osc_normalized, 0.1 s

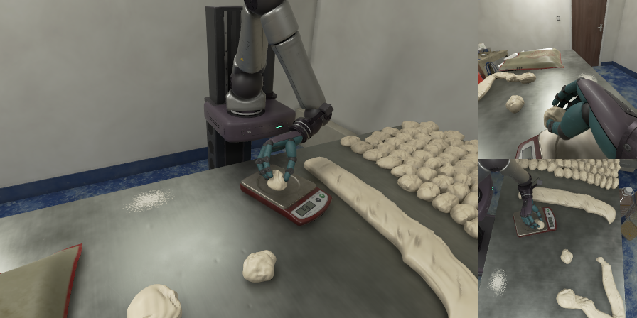R 433 -94 885, 61 -42 -67, -35 -91 24, 29, tips 16 22 124, 21 65 125, 4 67 125, -13 62 122, -28 63 109. Camera 952 -444 1286, -79 37 -50, 42 91 1

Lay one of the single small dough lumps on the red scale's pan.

[-0.011, 0.041, -0.050, 0.000, 0.000, 0.000, 0.46, 0.000, 0.000, 0.000, 0.000, 0.000, 0.000, 0.000, 0.000, 0.000, 0.000, 0.000, 0.000, 0.000, 0.000, 0.000]
